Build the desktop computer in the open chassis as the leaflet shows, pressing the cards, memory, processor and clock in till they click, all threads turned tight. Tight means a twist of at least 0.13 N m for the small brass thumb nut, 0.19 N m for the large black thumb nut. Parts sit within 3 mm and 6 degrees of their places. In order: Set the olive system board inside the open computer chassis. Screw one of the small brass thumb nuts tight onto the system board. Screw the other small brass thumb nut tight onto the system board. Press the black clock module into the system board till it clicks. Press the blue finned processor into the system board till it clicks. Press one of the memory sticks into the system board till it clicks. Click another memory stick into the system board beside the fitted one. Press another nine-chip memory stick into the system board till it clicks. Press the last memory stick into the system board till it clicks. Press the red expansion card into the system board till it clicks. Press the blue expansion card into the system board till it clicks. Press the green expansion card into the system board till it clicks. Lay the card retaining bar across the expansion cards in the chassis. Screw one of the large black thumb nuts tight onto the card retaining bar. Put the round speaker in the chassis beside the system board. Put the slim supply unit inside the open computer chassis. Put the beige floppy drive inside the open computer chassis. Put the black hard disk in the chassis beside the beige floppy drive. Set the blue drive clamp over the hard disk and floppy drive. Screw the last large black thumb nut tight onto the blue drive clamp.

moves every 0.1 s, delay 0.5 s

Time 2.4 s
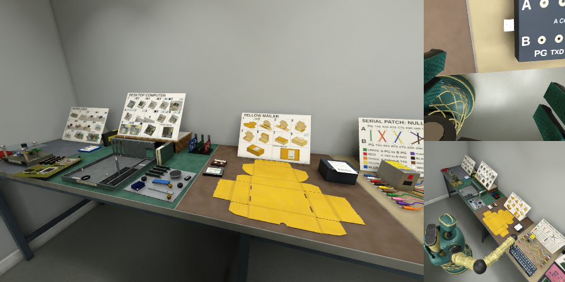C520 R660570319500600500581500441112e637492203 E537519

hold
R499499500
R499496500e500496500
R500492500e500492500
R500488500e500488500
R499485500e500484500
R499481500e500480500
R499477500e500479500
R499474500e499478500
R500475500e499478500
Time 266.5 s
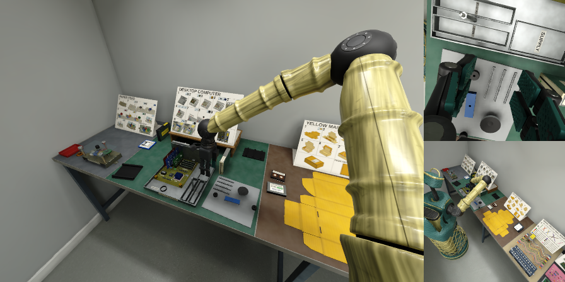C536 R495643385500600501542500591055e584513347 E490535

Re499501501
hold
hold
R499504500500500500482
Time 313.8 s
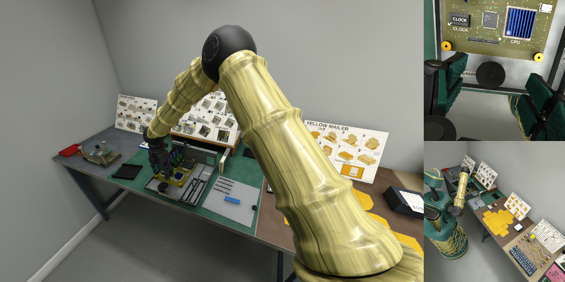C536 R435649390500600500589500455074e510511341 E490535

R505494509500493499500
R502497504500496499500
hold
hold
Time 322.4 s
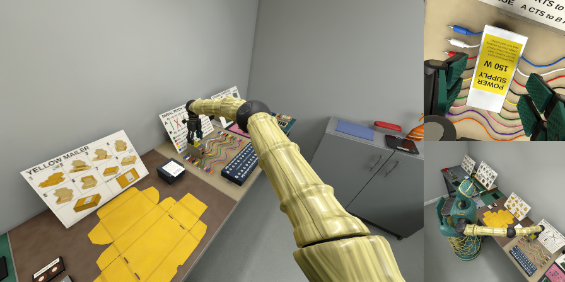C536 R469650462500600500559500581074e533559366 E490535

R500510499
R499508499
R499505499
hold
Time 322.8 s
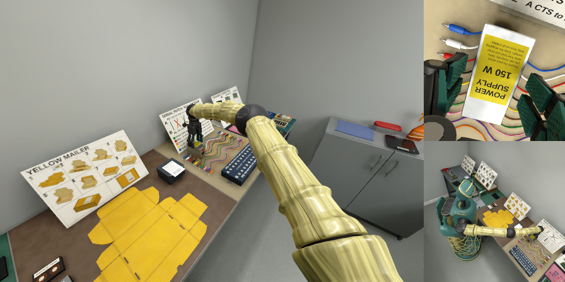C536 R469657462500600500558500582074e532562366 E490535

hold
R500499500500500500460
R500499500500500500460
R500500500500500500460
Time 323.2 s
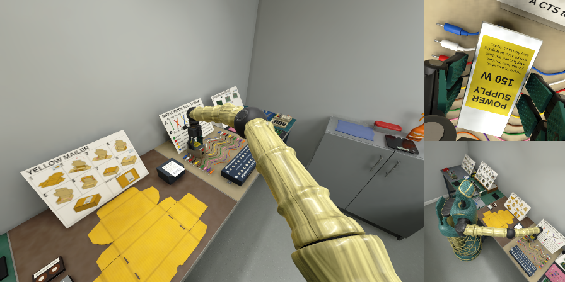C536 R469661462500600500558500582074e532565366 E490535

R500500500500500500460
R500500500501500500490
R500500500501500500490
R500500500500500500490
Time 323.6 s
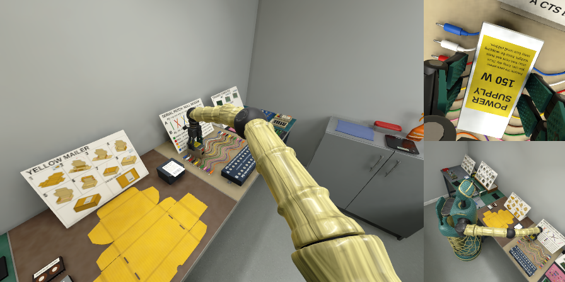C536 R469661462500600500558500582070e531566366 E490535

hold
hold
hold
hold
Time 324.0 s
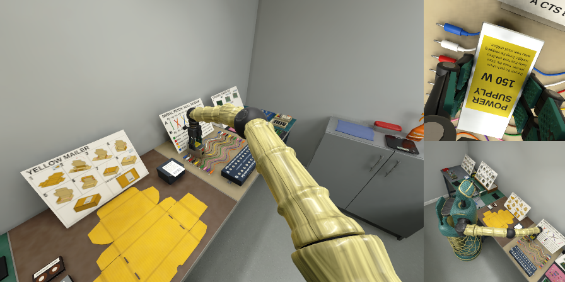C536 R469661462500600500558500582058e532565366 E490535

R500495500
R500488500
R500474500e506486498
R502462498501499500500e510478499
R512453492501495500500
R524453484500490500500
R539463475500484501500
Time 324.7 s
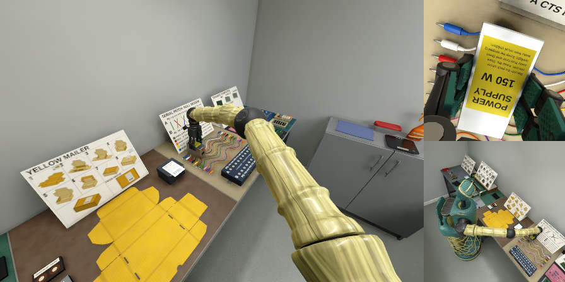C536 R469661462500600500558500582058e532565366 E490535

R550475468500479500500e567460491
R555480465499476500500e570467487
R555480465499476500500e567471483
R554479465499477500500e565475480
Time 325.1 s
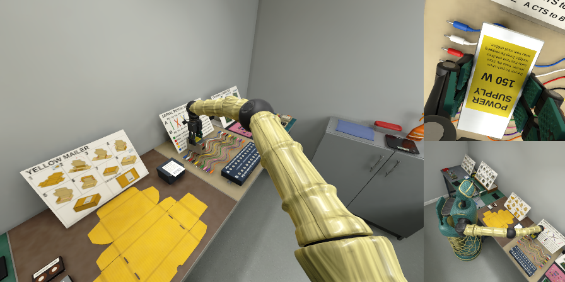C536 R471648460500600500555499584058e537555365 E490535

R553479464499476500500e563478477
R554480464499476500500e562483475
R555481465499477500500e562488472
R555481465500477500500e561492470
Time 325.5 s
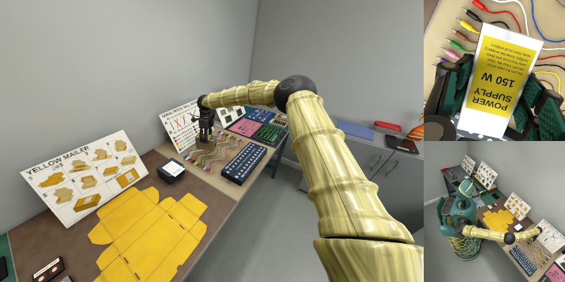C536 R490637448500600501528499596058e563537361 E490535

R554480465500476500500e560495467
R552480465499477500500e556498466
R549482467499478499500e551501466
R541485473500482499500
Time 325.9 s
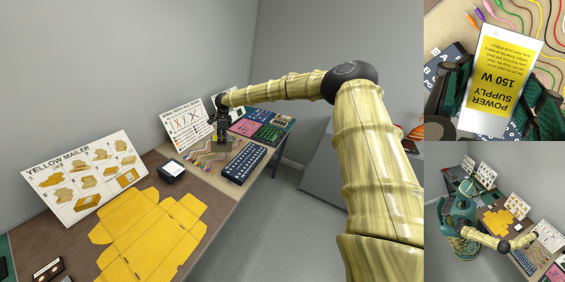C536 R514629434500600501493499600058e592528352 E490535

R532487478500486500500
R521490485499490500500
R512493491499494500500
R505496496
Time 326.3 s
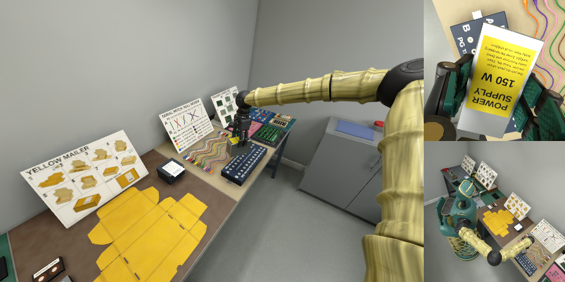C536 R538622420499600500459499591058e618525338 E490535

R501497498500499499500
R499497499
hold
hold
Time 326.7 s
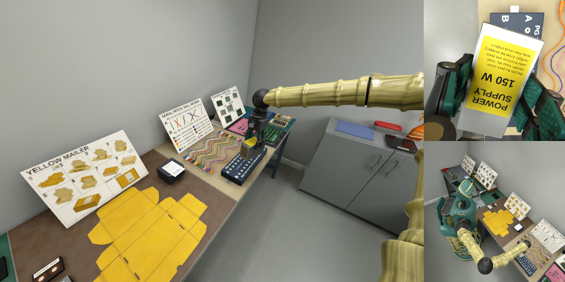C536 R552617411499600500440499580058e633526327 E490535

hold
R499496499
hold
hold
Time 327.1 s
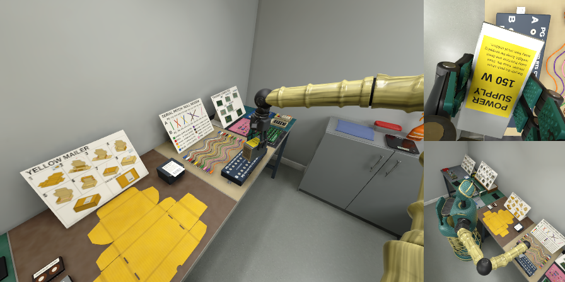C536 R554617409500600500438500578058e634526326 E490535

R499496499
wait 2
B499500498
B494500491
B486500479
B478501464
R502494495 B471502449
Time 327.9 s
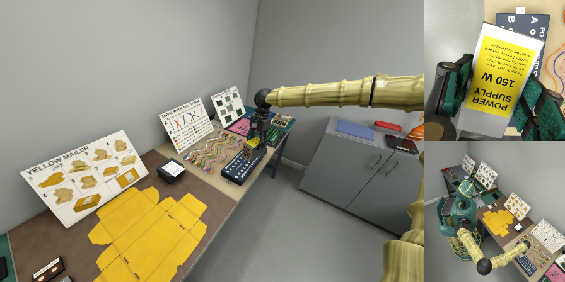C536 R554617409500600500438500578058e634526326 E490535

B465503438
R502496497 B459504430
R500496498 B454505425
B449505421
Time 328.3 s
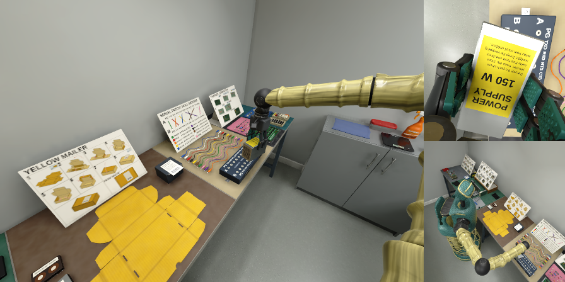C536 R554618409500600499438501578058e633526328 E490535

R499494497 B445506418
B443507416
B442507417
B442507421
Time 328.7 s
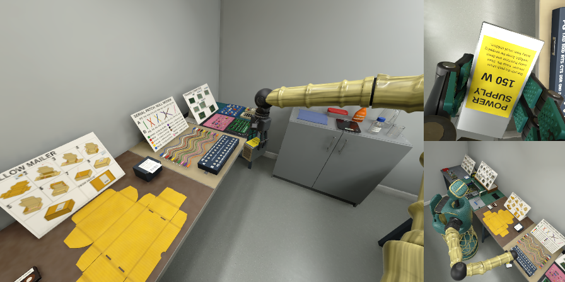C536 R554618409500600499438500578058e631526331 E490535

B443506423
B445506428
B448506432
B453505438
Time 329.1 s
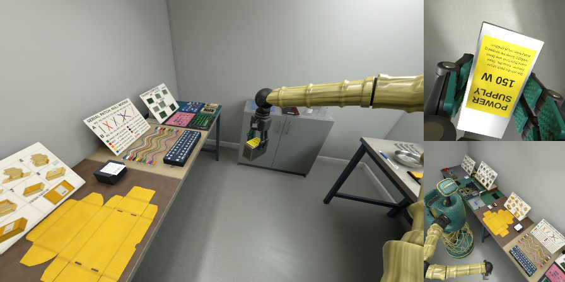C536 R555617409500600500438500578058e630526333 E490535

R495496499 B458504447
B463504454
R495498501 B469503462
B476503472
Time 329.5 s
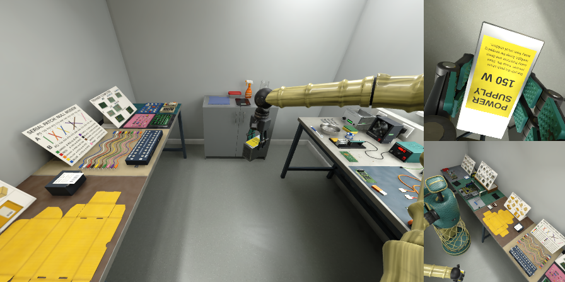C536 R553617409500600500438500578058e628526332 E490535

R497498500 B484502483
R498499502 B492502493
B497502500
B495502501
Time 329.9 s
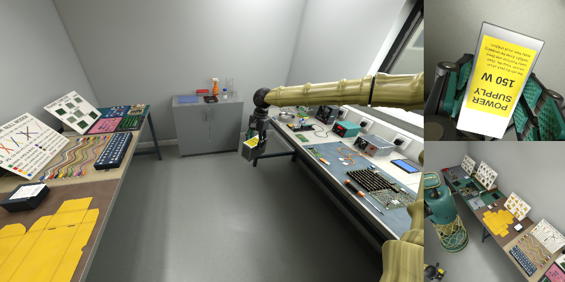C536 R552617409500600500438500578058e629526330 E490535

B489502501
B483502506
B478502513
B472501519
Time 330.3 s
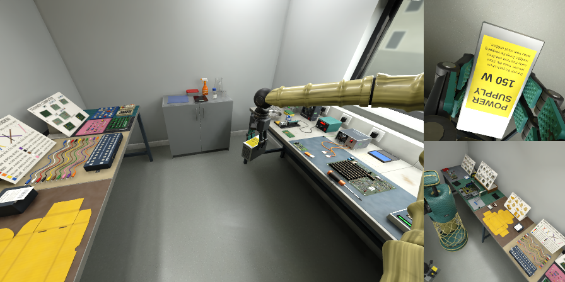C536 R554617410500600500438500578058e635526327 E490535

B466501524
R498497499 B461500526
R499495497 B456500527
B451499528
